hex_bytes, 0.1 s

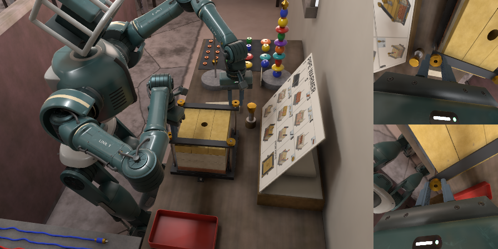R -125 789 815, 0 100 0, 87 0 -50, 27. L 112 788 962, 1 100 0, -100 1 5, 27. Base. Camera 955, -6 68 73, 100 9 0

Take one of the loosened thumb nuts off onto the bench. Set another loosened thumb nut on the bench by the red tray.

7FE7FC7CA800800800D638008007CD800800800D63800800800
